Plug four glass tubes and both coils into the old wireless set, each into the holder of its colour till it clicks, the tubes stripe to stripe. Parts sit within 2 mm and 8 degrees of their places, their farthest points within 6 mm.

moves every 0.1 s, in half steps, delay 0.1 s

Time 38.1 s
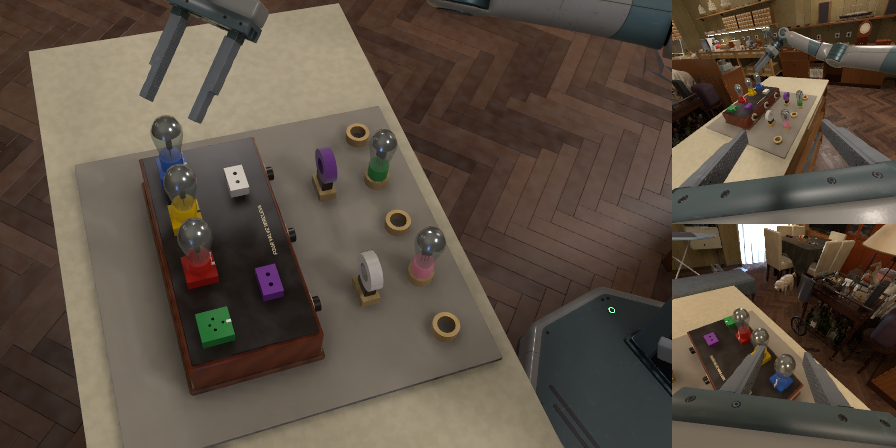C555 R463684421461559429412500548066e569674494 L608663342432542560566500575128e682701258

R626526522499508502500
R630526521497508500500
R630526521498506499500
R629526522498506499500
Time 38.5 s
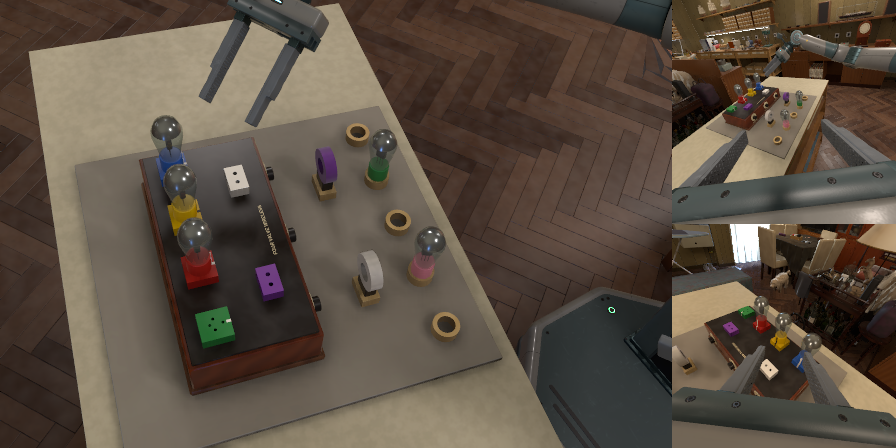C555 R483688426456558431416499554066e584677517 L608663342432542560566500575128e682701258

R629526522498506499500
R629526522498508499500
R628526524498508499500
R628528524498508499500
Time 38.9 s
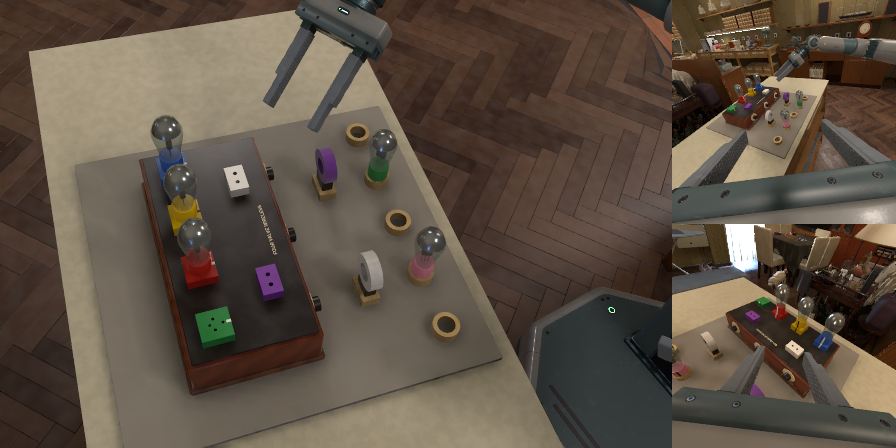C555 R505693429452557434419499558066e600665535 L608663342432542560566500575128e682701258

R628528524498508499500
R626528522501506498500
R616524519501506498500
R600520517498504499500
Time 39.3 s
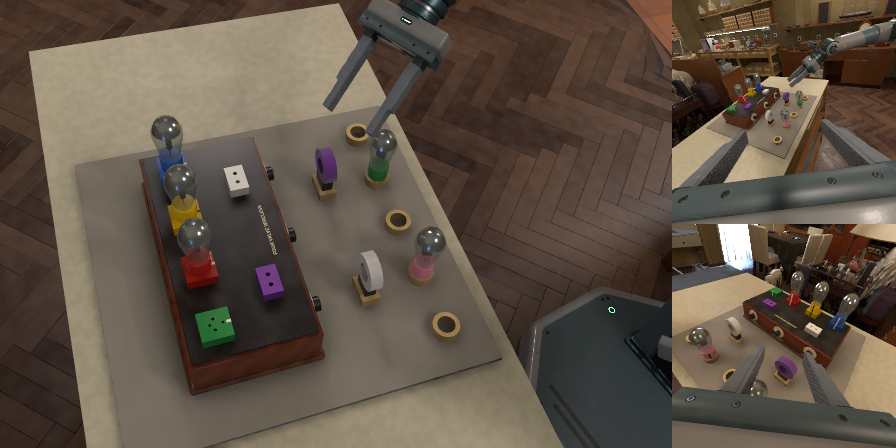C555 R526699434448557436422499562066e614645544 L608663342432542560566500575128e682701258

R566512510498502499500
hold
R513502500
hold
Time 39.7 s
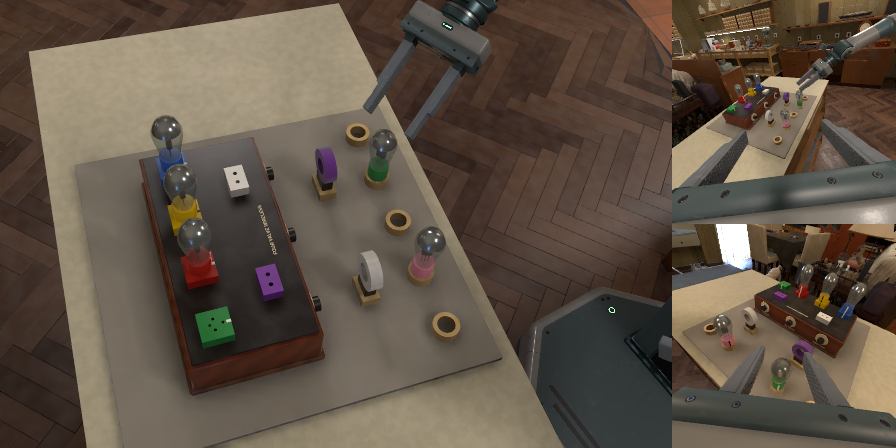C555 R537701435448557437423500564066e619640545 L608663342432542560566500575128e682701258

hold
hold
hold
hold
R500500500
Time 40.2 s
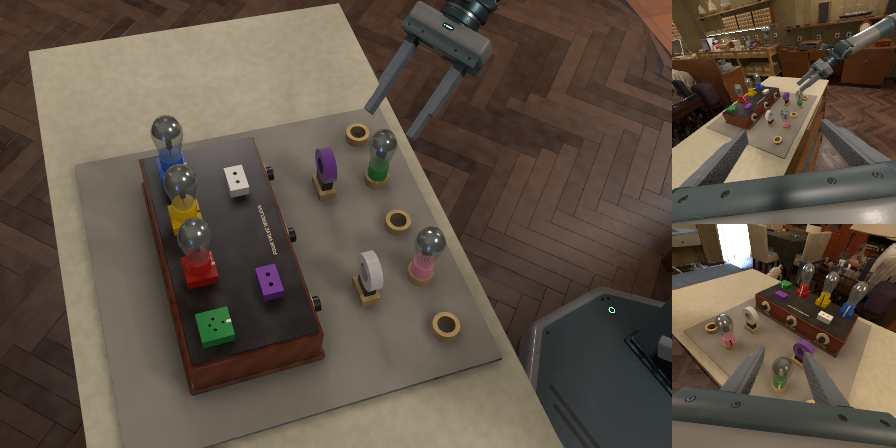C555 R537701435448557437423500564066e619639545 L608663342432542560566500575128e682701258

hold
hold
hold
R501520496500498500500
R496544492500494500500
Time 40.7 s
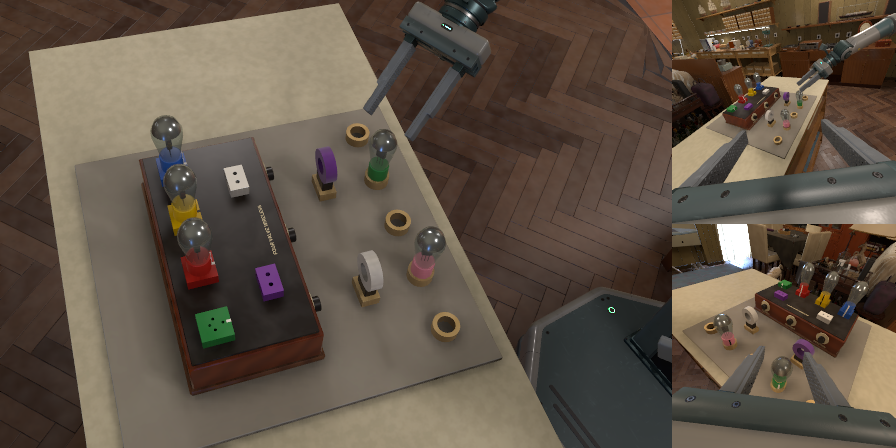C555 R536701435448557437423500564066e619640545 L608663342432542560566500575128e682701258

R493562489500492500500
R493564489500492500500
R495550491
R499534492
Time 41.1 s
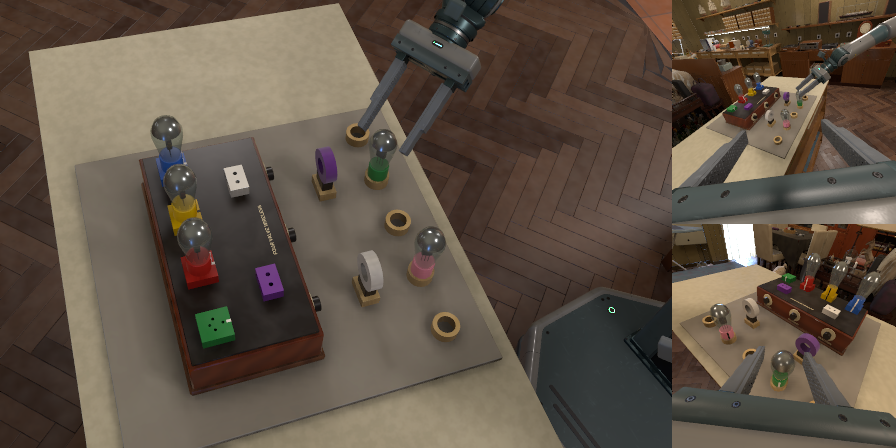C555 R535712434451557434420500560066e614646544 L607663342432542560566500575128e682701258

R501516496
hold
R503502500
R503500500500500500460
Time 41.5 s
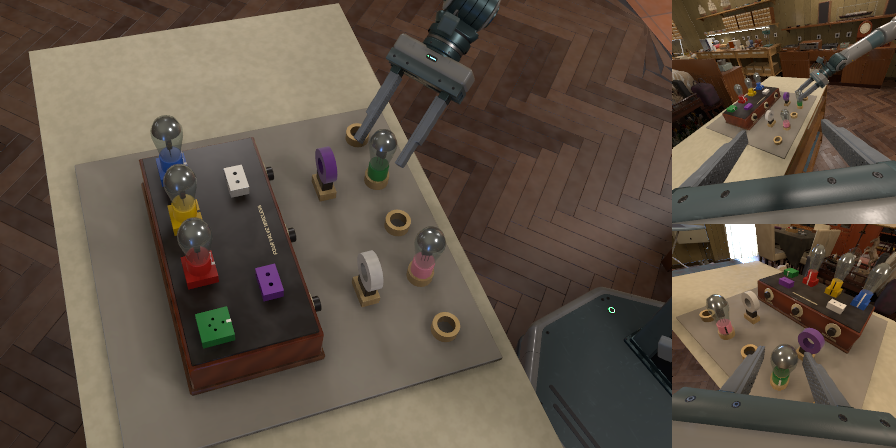C555 R534715433451557434420500560066e613648543 L608663342432542560566500575128e682701258

R503498500500500500460
R503498500500500500460
R503498500500500500490
R503498500500500500490
R503498500502500501490
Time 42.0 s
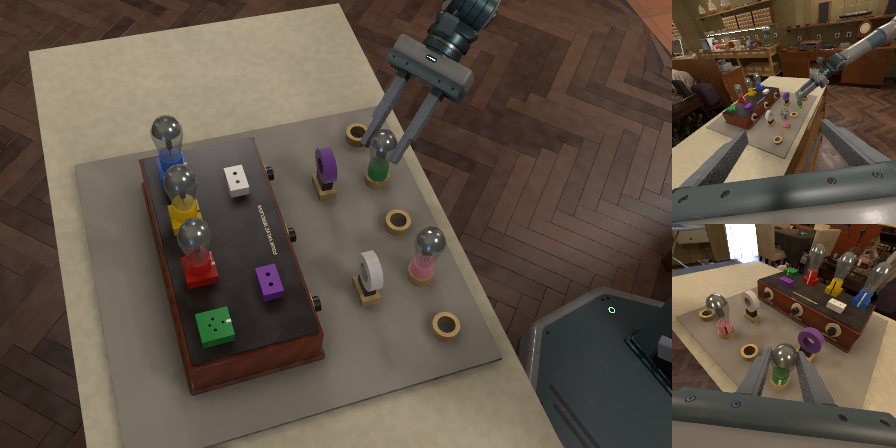C555 R534715433451557434420500560042e613648543 L608663342432542560566500575128e682701258

hold
hold
hold
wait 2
R503478500
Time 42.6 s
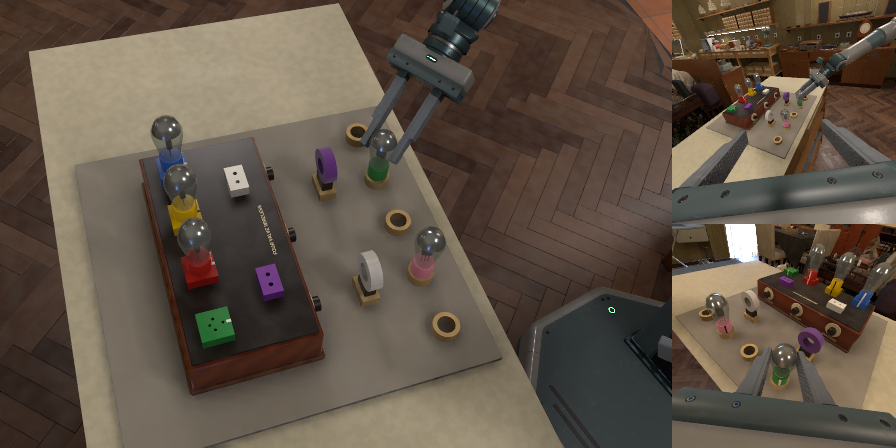C555 R534715433451558434420500560042e613648543 L608663342432542560566500575128e682701258

R501458496
R490428481500506500500
R476410463499512502500
R462396446499518502500
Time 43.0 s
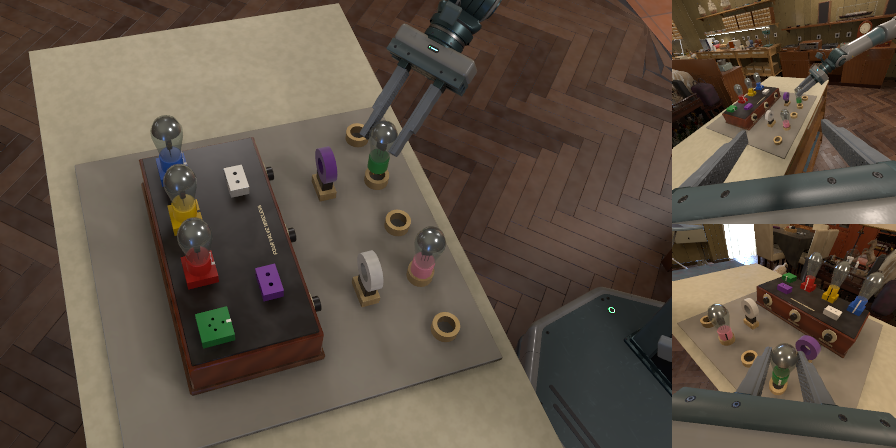C555 R533706431449558436422500562042e613648543 L608663342432542560566500575128e682701258

R450396434499520502500
R444402423500524500500
R438416414500524500500e376628392
R432434406499526502500
